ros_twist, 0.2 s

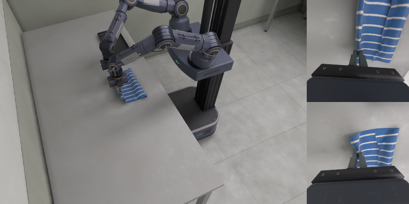R 593 -35 69, 2 0 -100, -100 0 -2, 8. L 590 116 68, 1 0 -100, -100 0 -1, 7. Base. Camera 753 1098 1195, -22 -57 -79, -92 38 -2

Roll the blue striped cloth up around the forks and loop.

right_twist: {linear: {x: -0.125, y: 0.004, z: 0.127}, angular: {x: 0.00, y: -0.03, z: 0.00}}
right_gripper: {position: 0.008}
left_twist: {linear: {x: -0.123, y: -0.003, z: 0.121}, angular: {x: -0.03, y: -0.03, z: 0.00}}
left_gripper: {position: 0.007}
cmd_vel: {linear: {x: 0.000, y: 0.000}, angular: {z: 0.00}}
